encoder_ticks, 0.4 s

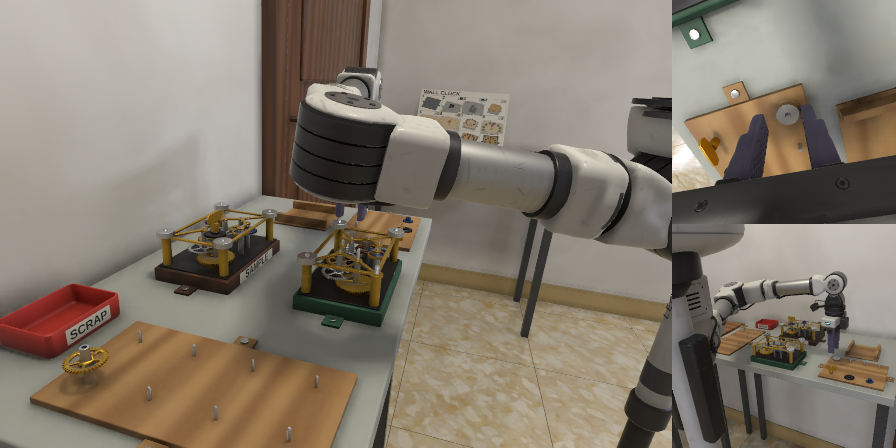R joints -26 97 81 109 81 97 11, 648 -224 57, 1 0 -100, 100 -9 1, 32. Torso joints 525. Base. Camera 470 513 294, 25 -91 -33, -96 -29 6
1747,3147,2964,3293,2970,3147,2175,32,525,0,0,2048

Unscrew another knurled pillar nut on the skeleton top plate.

1681,3172,2928,3322,2928,3166,2781,32,525,0,0,2048
